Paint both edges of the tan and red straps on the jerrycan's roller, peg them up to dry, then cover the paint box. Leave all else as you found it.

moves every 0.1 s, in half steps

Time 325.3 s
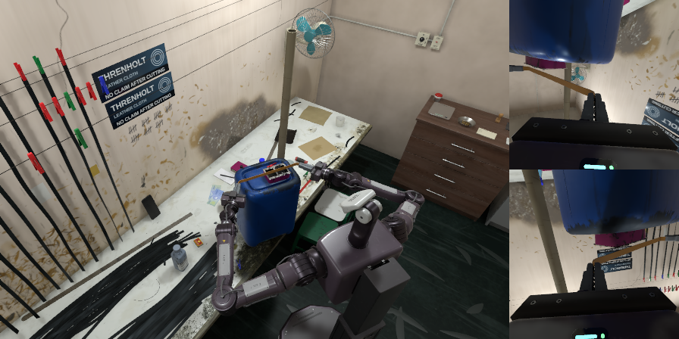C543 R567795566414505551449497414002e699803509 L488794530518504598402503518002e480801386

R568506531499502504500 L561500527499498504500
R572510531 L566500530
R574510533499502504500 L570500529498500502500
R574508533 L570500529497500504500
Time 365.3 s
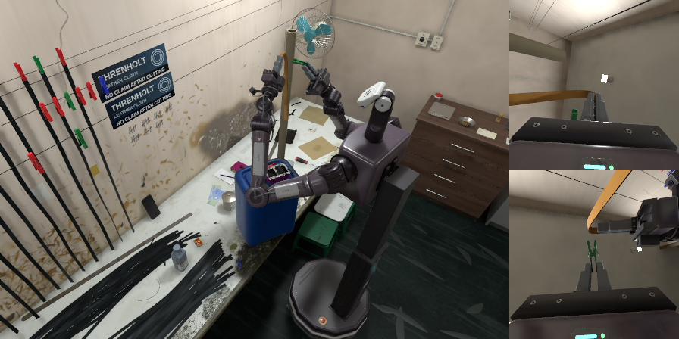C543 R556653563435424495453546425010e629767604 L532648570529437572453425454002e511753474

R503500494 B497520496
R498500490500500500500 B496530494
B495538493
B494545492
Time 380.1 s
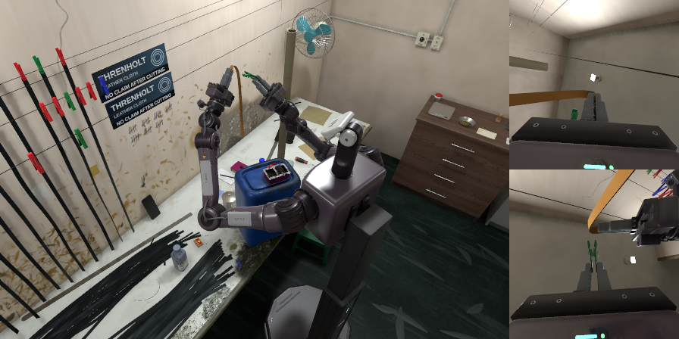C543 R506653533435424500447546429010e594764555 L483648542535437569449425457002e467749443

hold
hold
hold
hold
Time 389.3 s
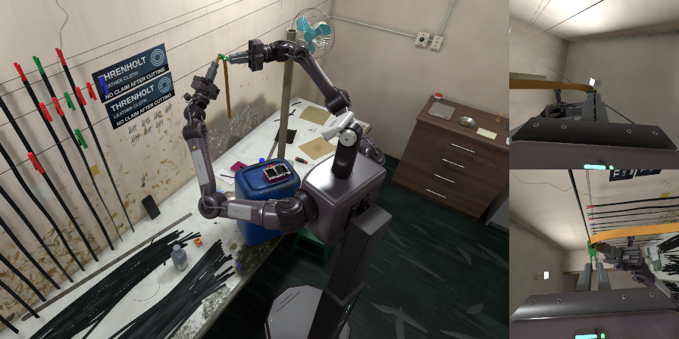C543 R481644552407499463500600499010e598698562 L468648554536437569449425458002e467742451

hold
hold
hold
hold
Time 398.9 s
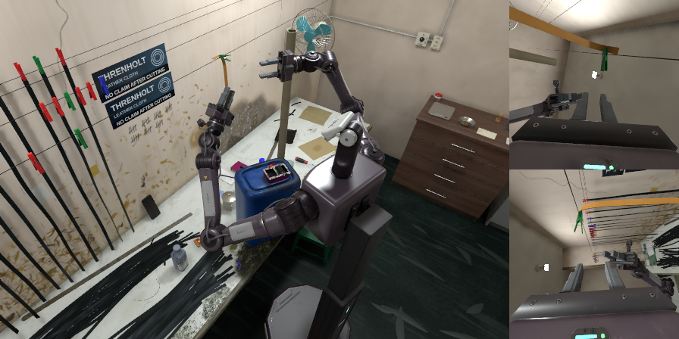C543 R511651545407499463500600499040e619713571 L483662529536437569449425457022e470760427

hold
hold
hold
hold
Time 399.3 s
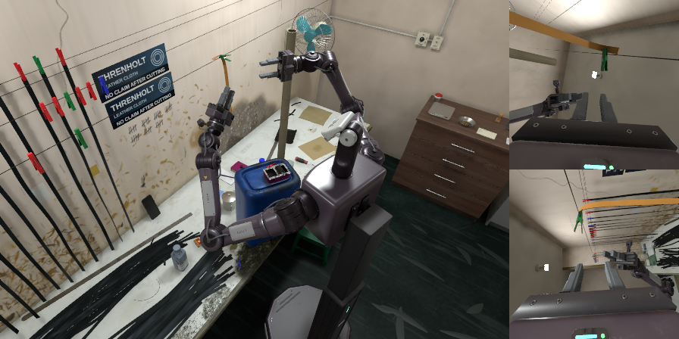C543 R511651545407499463500600499040e619713571 L483662529536437569449425457022e470760427

hold
hold
hold
B500498500
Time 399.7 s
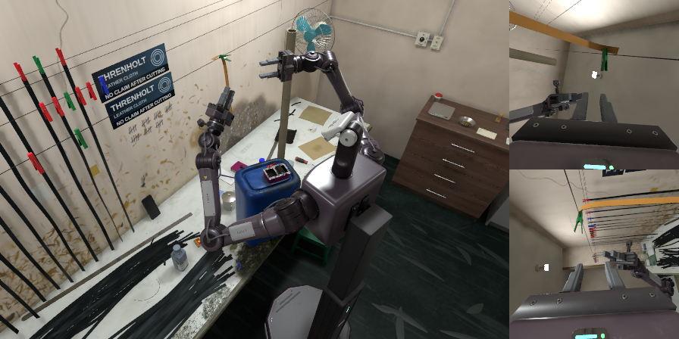C543 R511651545407499463500600499040e619713571 L483662529536437569449425457022e470760427

B499493500
B497487500
B496481500
B495475499
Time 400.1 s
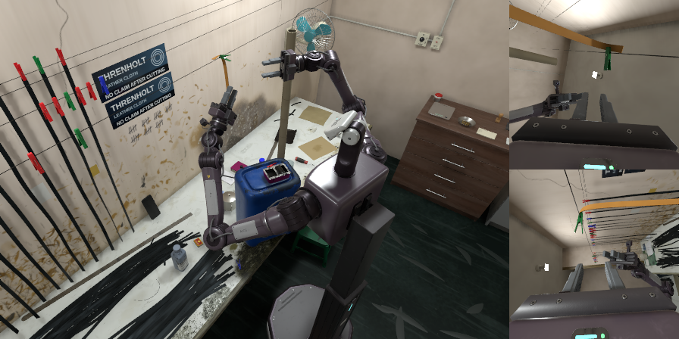C543 R514651547407500463500600499040e624713574 L486662531535436569449425457022e474760429

B493469499
B492464500
B492459500
B491455500
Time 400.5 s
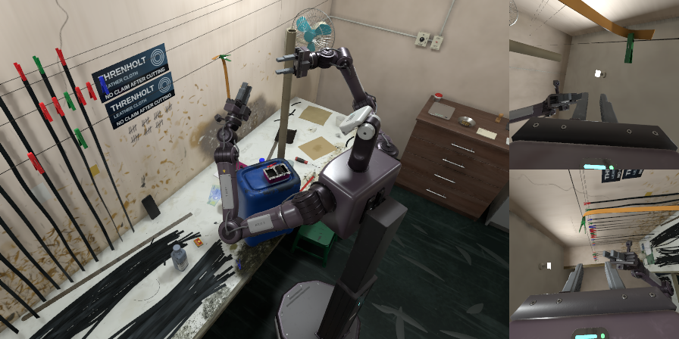C543 R529651555407499464500600499040e638713581 L501662539536436568449425457022e489760437

B490451499
B489447499
B488443499
B488441500
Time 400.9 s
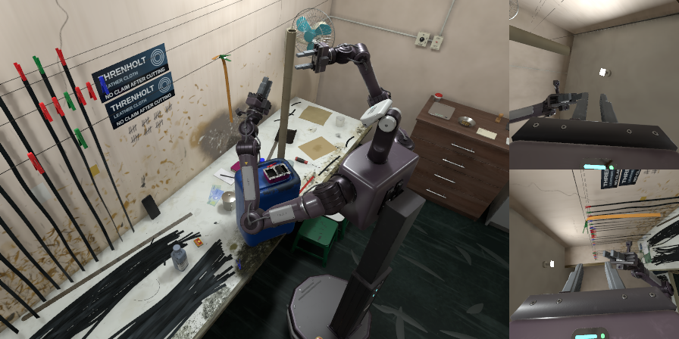C543 R551651566407499464500600499040e660713592 L523662550536437568449425458022e510760448

B487439499
B487437499
B487436499
B487435500
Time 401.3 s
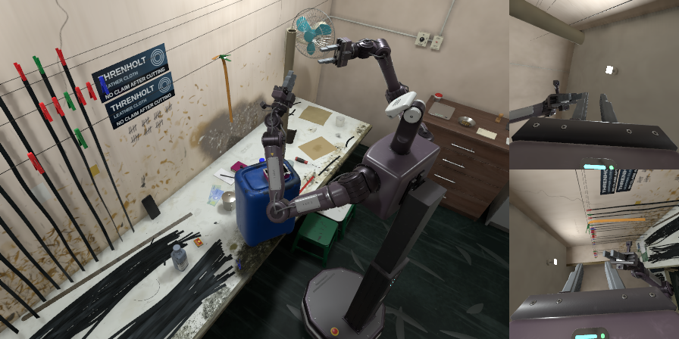C543 R577651579407499464500600499040e686713605 L549662563536437568449425458022e535760462

B487435499
B487436499
B487438499
B487439500
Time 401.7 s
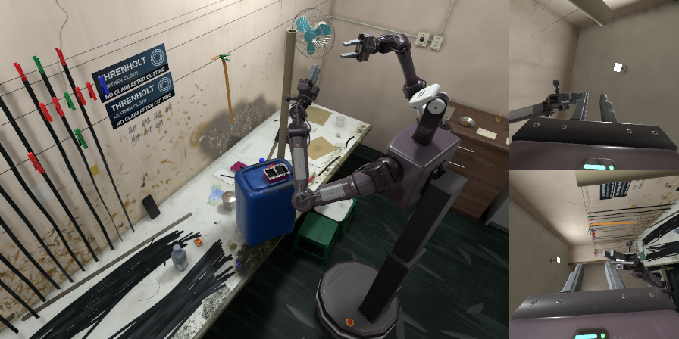C543 R603651593407499464500600499040e712713619 L575662578536437568449425458022e561760476

B488441500
B488444499
B489447499
B490451499
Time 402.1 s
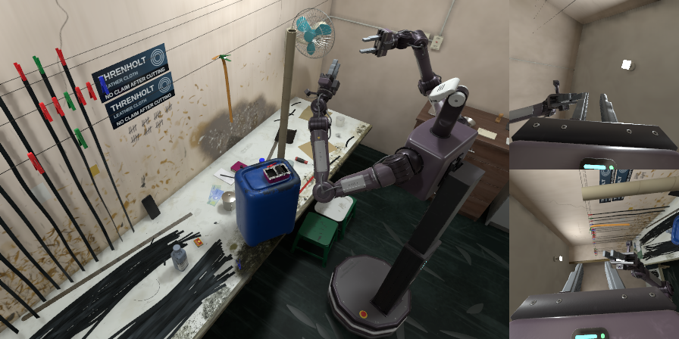C543 R627651605407499464500600499040e735713630 L598662589536437568449425458022e584760487

B491456500
B492460500
B493465500
L499502494 B494470499
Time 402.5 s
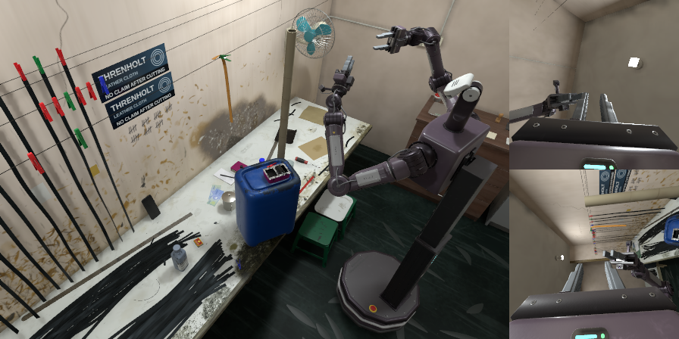C543 R643651614407499464500600499040e752713639 L615662598536437568449425458022e601760496

B495477499
B496483500
B497488500
B499493500
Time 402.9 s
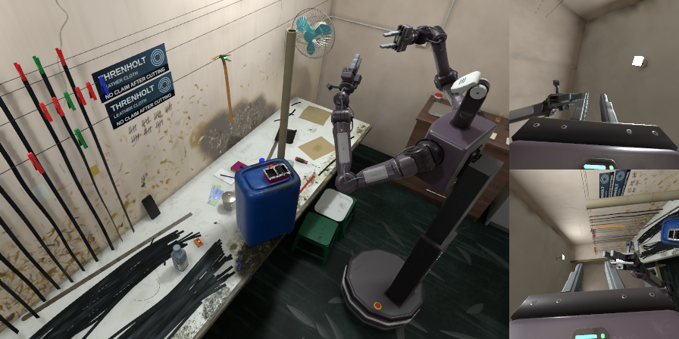C543 R651651618406499465499600499040e760713642 L623662602536437568449425458022e608760500

B503496499
B510492496
B518483491
B527473487
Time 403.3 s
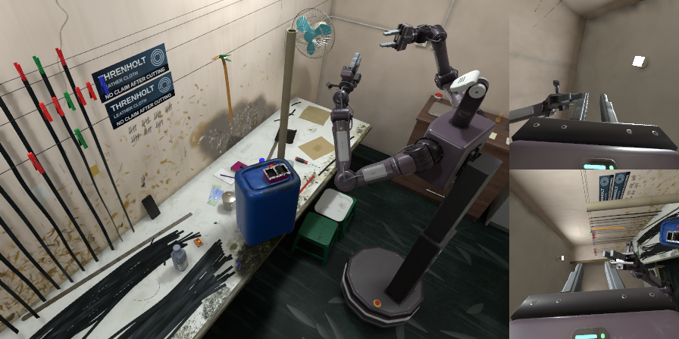C543 R652651622406500466500600500040e762713648 L623662606537436567448426458022e609760507

B534466484
B538462482
B540460481
B540461481
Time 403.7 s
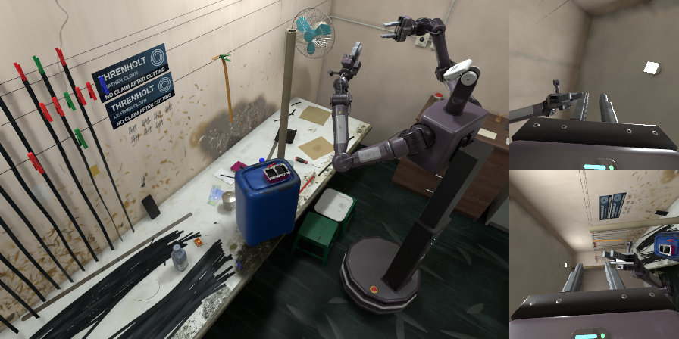C543 R661651652404499471500600499040e772713669 L632662638541437566446425462022e611760537

B539463482
B535466483
B529471486
B522479489
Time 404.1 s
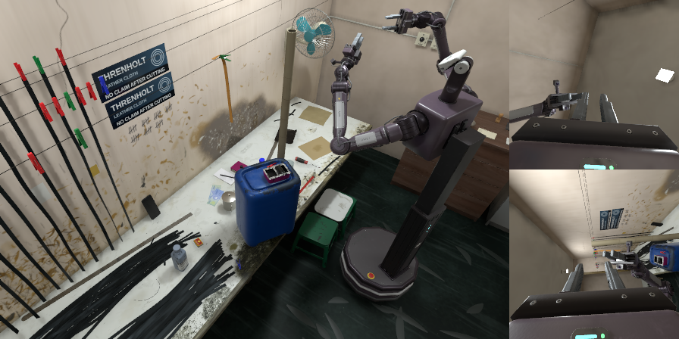C543 R671651678403499476499600499040e782713688 L641662665544437564444425465022e614760564

B514487493
hold
hold
hold
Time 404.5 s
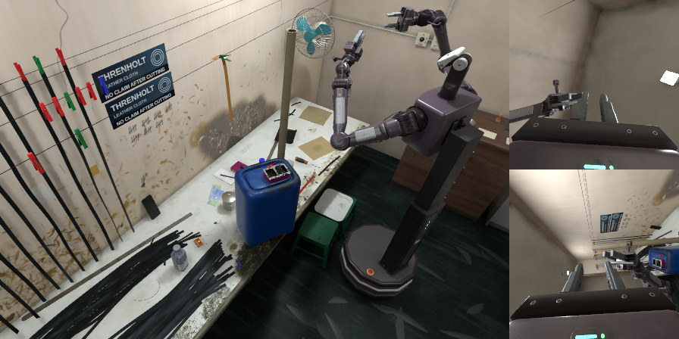C543 R673651682403499477499600499040e784713692 L643662670545437563443425465022e615760571

hold
hold
hold
hold
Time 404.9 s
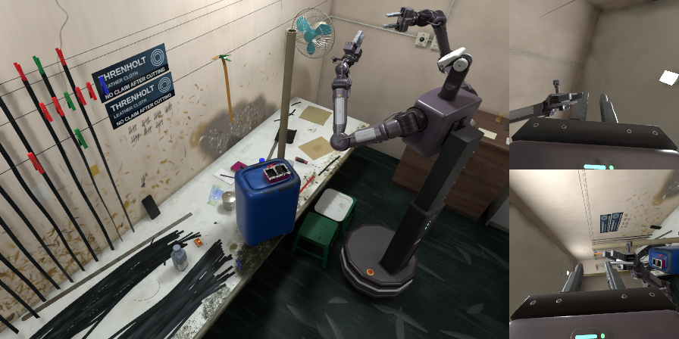C543 R673651682403499477500600499040e784713692 L643662670545437563443425465022e615760571

hold
hold
hold
hold
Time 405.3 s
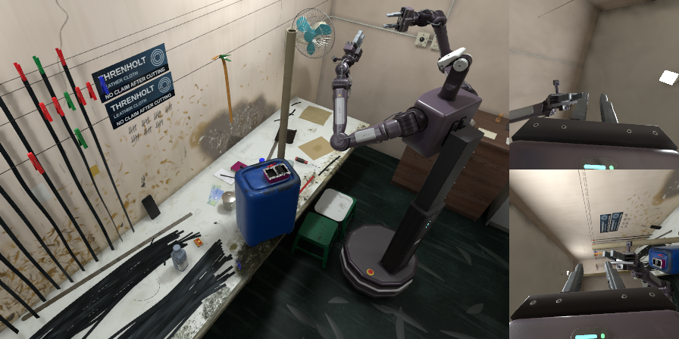C543 R673651682403499477500600499040e784713692 L643662669545436563443425465022e615760571

R502508500 L502508500
R502516498e498514500 L502516498e500514502
R503526496e498526500 L503526496e499526504
R503534496e498534500 L503534496e499536504
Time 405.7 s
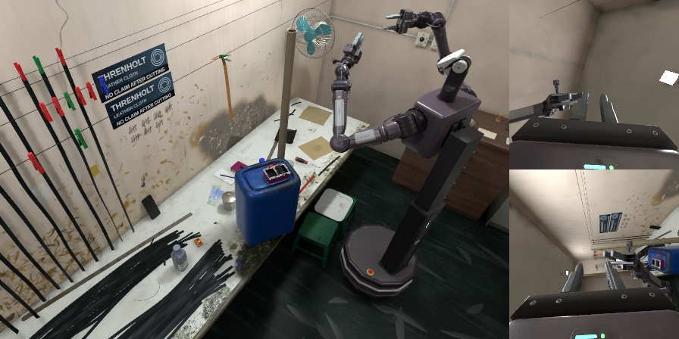C543 R673654682403499477500600499040e784716692 L643665670545437563443425465022e615763571

R503542496e500540500 L503542496e500540502
R503550496e500548500 L502550498e500546498
R502554498e502550502 L502554498e502548498
R502548498e500546500 L503548496e502544498
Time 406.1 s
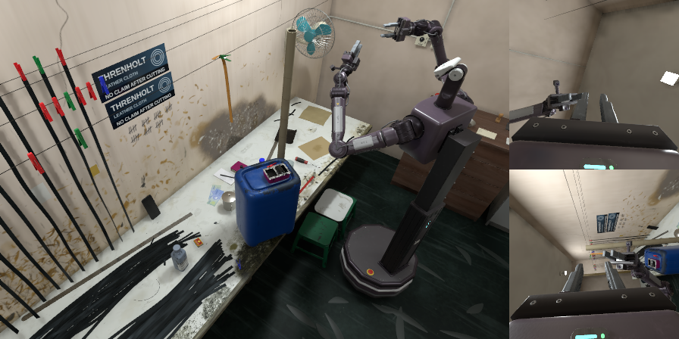C543 R673665682403499477500600499040e785726692 L643676670545437563444425465022e616773570

R502542498e498540500 L503542496e500540500
R503542496e498540500 L503540496e500538502
R501540496e498538500 L502538498e499538504
R503540496e498538500 L502540498e499538504
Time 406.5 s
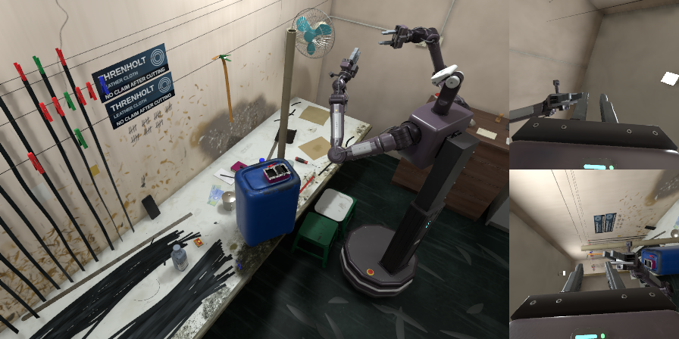C543 R673674682403499477499600499040e784736693 L643685670545437563443425465022e616782570

R502542498e500540500 L502542498e500540502
R502540498e498538500 L503540496e500540502
R502540498e498540500 L503540496e500540502
R503542496e500540500 L503542496e500540502
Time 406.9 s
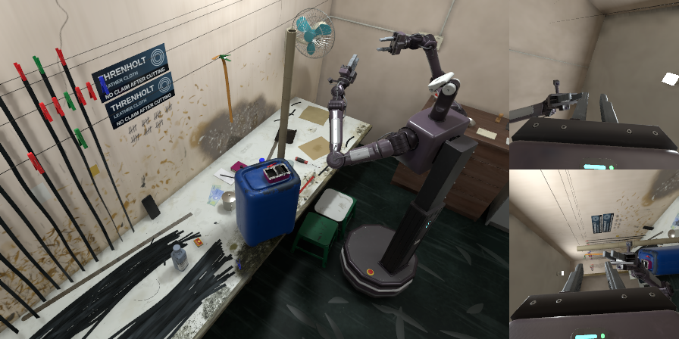C543 R673683682403499477499600499040e784745693 L643694670545437563443425465022e616792570

R503544496e500542500 L502544498e500542502
R502542498e498542500 L500542498e500542502
R502542498e498540500 L500540498e500540502
R501542496e500540500 L502542498e500540502
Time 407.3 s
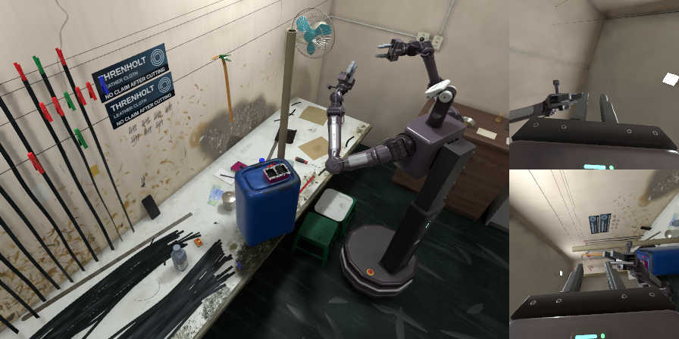C543 R673693682403499477499600499040e785754692 L643703670545437563443425465022e616801570

R503542496e498540500 L503544496e500542502
R502544498e498542500 L503544496e500542502
R502544498e498542500 L502542498e500540502
R502542498e498540500 L502542498e500540502
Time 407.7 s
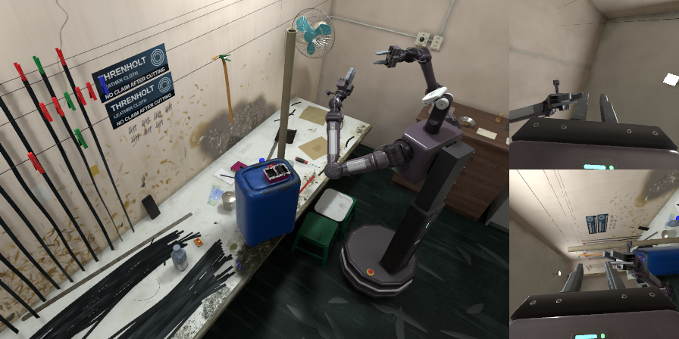C543 R673702682403499477500600499040e784764693 L643713670545437563443425465022e616810570

R502536498e496536499 L502536498e499538504
R503528496e494530499 L502528498e497532508
R503518496 L502518498e497522506
L501510496e500510502
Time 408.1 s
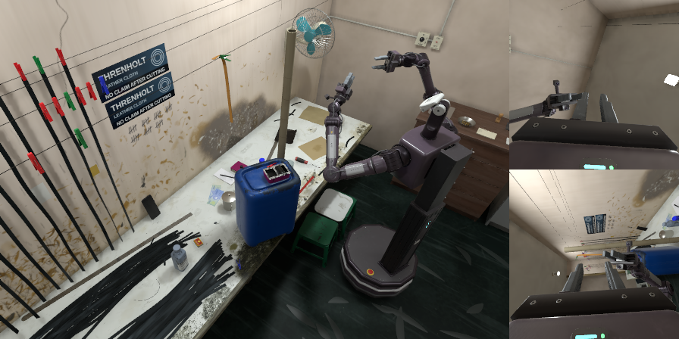C543 R673708682403499477499600499040e784770692 L643719670545437563443425465022e615817571

hold
hold
L502502498
hold
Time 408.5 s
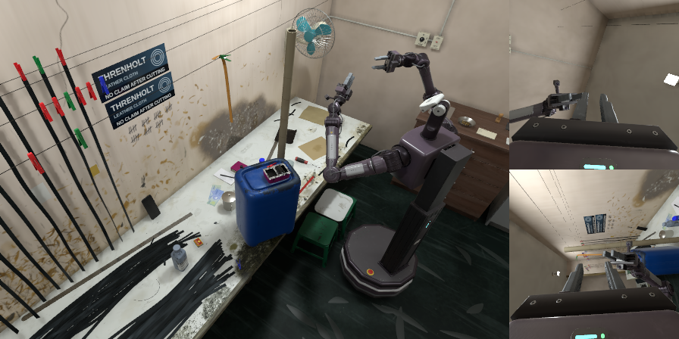C543 R673708682403499477499600499040e784770692 L643719670545437563443425465022e615818571

R500506498500500500490 L502504498498500498507
R499522494504492503500 L494528501490502486500
R499544492509484505500 L483558504482506471500
R497564491511478506500 L477584507474506458500
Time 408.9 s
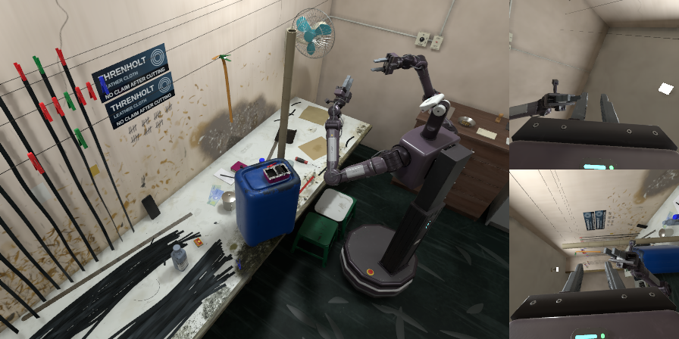C543 R672713681404498472498600503040e784774693 L641726670539437567435430472029e617822568

R495576491511476506500 L473598506469506451500
R494584489511474506500 L471606506470504447500
R494588489511474508500 L469608507470502445500
R493592491511476508500 L469610507470502445500
